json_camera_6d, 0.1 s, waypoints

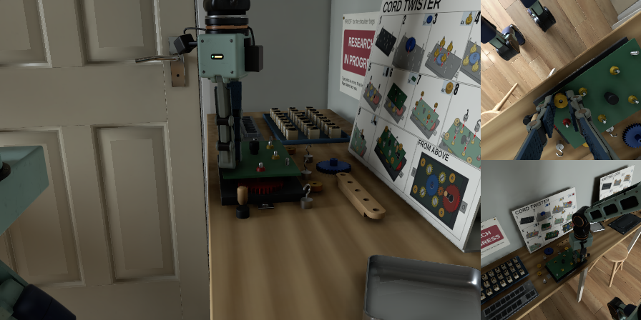R -16 -13 686, 2 95 31, 28 -30 91, 22. Base. Camera 261, -2 -95 -30
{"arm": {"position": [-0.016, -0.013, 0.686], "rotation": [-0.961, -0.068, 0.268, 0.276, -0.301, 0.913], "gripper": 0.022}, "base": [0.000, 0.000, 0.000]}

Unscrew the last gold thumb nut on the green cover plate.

{"arm": {"position": [-0.016, -0.013, 0.685], "rotation": [-0.957, -0.073, 0.281, 0.289, -0.299, 0.909], "gripper": 0.034}, "base": [0.000, 0.000, 0.000]}
